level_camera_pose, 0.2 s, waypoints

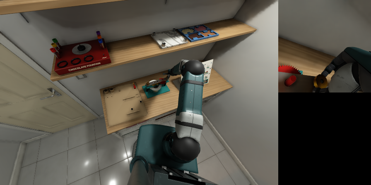R 320 785 689, 0 100 0, 21 0 98, 16, tips 15 26 124, 15 69 125, 7 45 70. Base. Head 10 58. Camera 963, 0 85 53, 100 0 0
R580696422500600500521500598016t500500500i500500500m500500500 B500500500 E500500

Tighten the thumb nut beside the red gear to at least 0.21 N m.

R580696422500600500521500598015t488502500i512498500m500500499 E501500
